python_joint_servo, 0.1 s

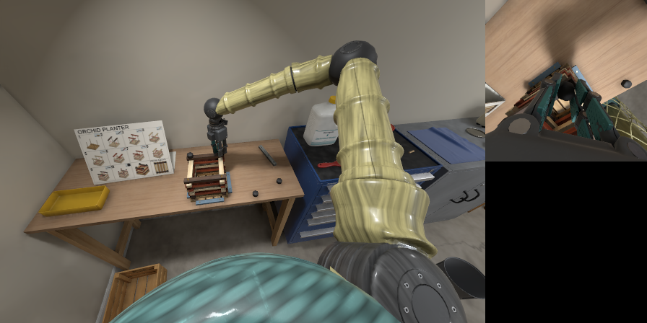R joints 113 41 50 101 104 64 -60, 759 -233 181, 0 0 -100, -94 -34 0, 27. Torso joints 790. Base. Head -27 46. Camera 121 -38 780, 62 -31 -72, -45 -89 0
arm.servo_j([1.971, 0.723, 0.876, 1.764, 1.808, 1.116, -1.039])
arm.gripper.move(0.027)
torso.move(0.790)
base.move(0.000, 0.000, 0.000)
head.move(-0.472, 0.803)

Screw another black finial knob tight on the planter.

arm.servo_j([1.992, 0.705, 0.839, 1.764, 1.829, 1.089, -0.589])
arm.gripper.move(0.000)
base.move(0.000, 0.000, 0.001)
